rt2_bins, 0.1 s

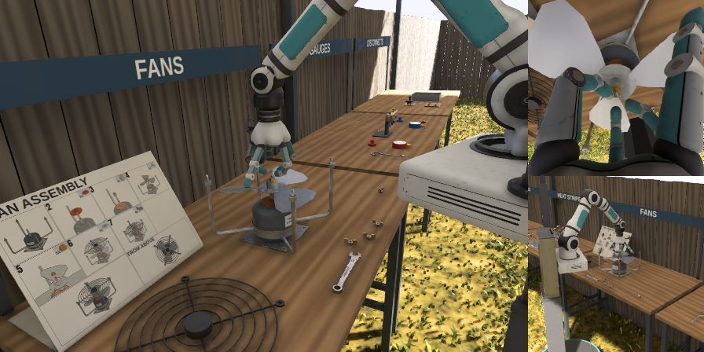R 527 256 189, 0 0 -100, -75 -66 0, 28, tips 0 -22 132, 110 -36 132, 13 18 133, -13 17 133, -112 -36 129. Base. Camera -227 779 526, 78 -51 -35, -57 -82 -6

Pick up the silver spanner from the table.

0 126 128 132 128 128 142 210 128 129 128 129 128 127 128 128 128 128 128 128 128 128 128 128 128 128
